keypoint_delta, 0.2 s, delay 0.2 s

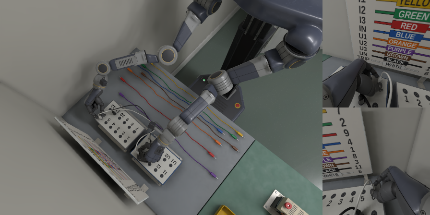R -356 978 314, 24 73 -64, -90 -8 -42, 4, tips 18 34 124, 16 60 126, 7 45 62, -10 43 56, -22 42 51. L -146 976 125, -68 72 8, 18 7 98, 6, tips 16 -32 124, 15 -62 125, 6 -43 72, -10 -41 62, -22 -40 56. Base. Camera 1082, -4 94 34, 100 5 0

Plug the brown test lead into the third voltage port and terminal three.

R514445504488529535480527529t498496500i499504499m500498507r500498506l501498504 L510445507538531494532527487t500502500i500498500m500500501r500500503l500500502 B500500500
